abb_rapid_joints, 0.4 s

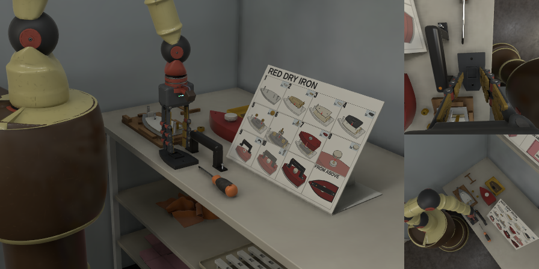R joints 35 3 48 112 0 17 -116, 340 -217 56, 0 0 -100, -99 16 0, 45. Torso joints 252. Base. Camera -667 -1412 701, 63 68 -37, 74 -68 1
MoveAbsJ [35.1,2.8,47.8,111.7,0.0,17.3,-115.7], vmax, fine, tool0;
g_MoveTo 44.7;
Set_torso [251.7];
Set_base [0.0,0.0,0.0];

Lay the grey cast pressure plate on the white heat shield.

MoveAbsJ [35.2,5.3,49.6,110.3,0.1,14.3,-115.7], vmax, fine, tool0;
Set_base [-0.1,0.1,0.0];
